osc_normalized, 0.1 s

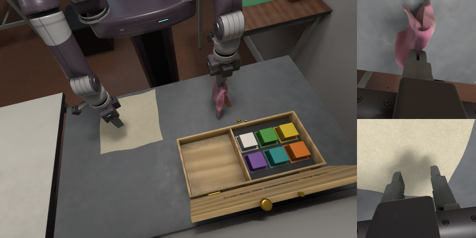R 442 -199 873, 0 0 -100, 95 31 0, 42. L 436 220 948, 0 1 -100, -2 -100 -1, 2. Base. Camera 826 37 1475, -47 0 -88, 20 97 -10

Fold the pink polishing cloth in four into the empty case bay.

[0.000, 0.000, 0.000, 0.000, 0.000, 0.000, 0.10, 0.032, -0.056, 0.073, 0.000, 0.000, 0.000, 1.00, 0.000, 0.000, 0.000]
